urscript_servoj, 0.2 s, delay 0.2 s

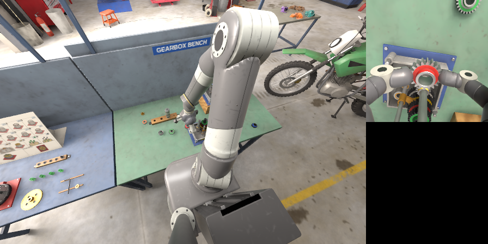R joints 27 23 22 138 -27 25 -1, 411 -40 139, 0 1 -100, 99 13 0, 31, tips 0 -30 157, 30 98 175, 0 25 159, -30 107 171. Torso joints 917. Base. Head -19 58. Camera 6 135 892, 51 -17 -84, -33 -95 0
servoj([0.4783, 0.3966, 0.3790, 2.4091, -0.4774, 0.4434, -0.0250])
rq_move(202)
set_thumb([0.000, -0.030, 0.157])
set_index([0.030, 0.098, 0.175])
set_middle([0.000, 0.025, 0.159])
set_ring([-0.030, 0.107, 0.171])
set_torso([0.917])
set_base([0.000, 0.000, 0.0000])
set_head([-0.3317, 1.0049])

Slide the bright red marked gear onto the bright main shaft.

servoj([0.6232, 0.3352, 0.3479, 2.3451, -0.3749, 0.5661, -0.0728])
rq_move(227)
set_thumb([0.000, -0.018, 0.153])
set_index([0.030, 0.098, 0.176])
set_middle([0.000, 0.007, 0.151])
set_ring([-0.030, 0.108, 0.170])
set_base([0.000, 0.000, -0.0003])
set_head([-0.3301, 1.0047])
